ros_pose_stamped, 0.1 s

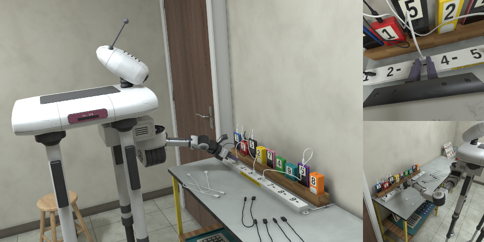R 770 253 69, 81 -1 -58, 0 -100 1, 16. Base. Camera -129 -1471 822, 32 91 -26, 93 -35 -10
pose: {position: {x: 0.7699, y: 0.2526, z: 0.0685}, orientation: {x: 0.890, y: -0.001, z: 0.456, w: 0.004}}
gripper: {position: 0.0158}
base: {forward: 0.0000, left: 0.0000, turn_left: 0.000}

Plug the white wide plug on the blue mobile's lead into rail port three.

pose: {position: {x: 0.7709, y: 0.2524, z: 0.0640}, orientation: {x: 0.890, y: 0.001, z: 0.457, w: -0.002}}
gripper: {position: 0.0003}
base: {forward: -0.0003, left: 0.0000, turn_left: 0.000}
